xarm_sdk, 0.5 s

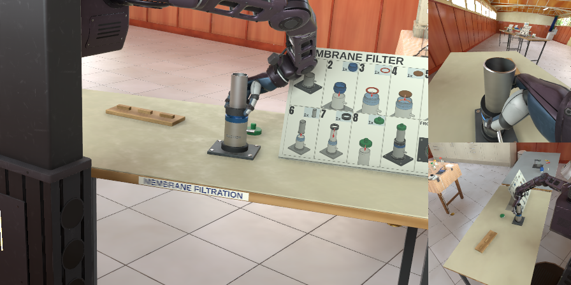R 474 -146 915, -54 20 -82, 34 94 0, 54, tips 13 5 105, 20 72 106, 6 72 106, -8 34 56, -18 33 50. Base. Camera -883 -878 1342, 82 48 -32, 52 -85 5
arm.set_servo_cartesian([474.2, -145.6, 914.7, 179.8, -35.1, 160.3])
arm.set_gripper_position(574)
arm.move_thumb(12.9, 5.2, 104.5)
arm.move_index(20.0, 72.1, 105.6)
arm.move_middle(5.6, 72.4, 105.6)
arm.move_ring(-8.4, 33.8, 55.6)
arm.move_little(-17.7, 32.7, 50.1)
base.move(0.0, 0.0, 0.0)

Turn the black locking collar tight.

arm.set_servo_cartesian([472.6, -147.6, 914.7, 180.1, -35.3, 119.8])
arm.set_gripper_position(411)
arm.move_thumb(13.5, 18.4, 104.5)
arm.move_index(19.1, 68.2, 105.7)
arm.move_middle(5.1, 67.4, 104.4)
arm.move_ring(-8.4, 33.8, 52.2)
arm.move_little(-16.7, 32.7, 47.1)
